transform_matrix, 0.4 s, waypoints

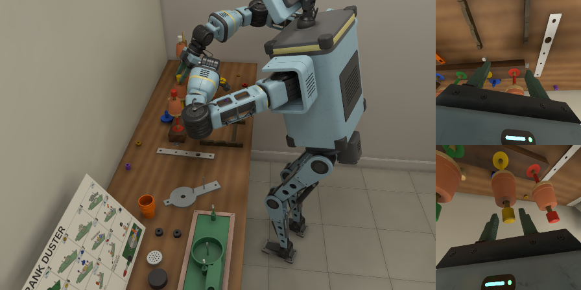R 557 182 1064, 34 46 -82, -81 58 0, 44. L 401 244 993, 21 2 -98, -8 100 0, 74. Base. Camera -331 1301 1877, 40 -64 -65, -86 -51 -2
right matrix: -0.478 -0.811 0.337 0.557 -0.668 0.584 0.461 0.182 -0.571 -0.005 -0.821 1.064; gripper: 0.044
left matrix: -0.974 -0.084 0.211 0.401 -0.082 0.996 0.016 0.244 -0.211 -0.002 -0.977 0.993; gripper: 0.074
base: 0.000 0.000 0.000

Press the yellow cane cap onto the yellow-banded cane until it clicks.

right matrix: -0.514 -0.791 0.333 0.551 -0.663 0.612 0.430 0.173 -0.544 0.000 -0.839 1.080
left matrix: -0.974 -0.084 0.210 0.401 -0.082 0.996 0.016 0.244 -0.210 -0.002 -0.978 0.992
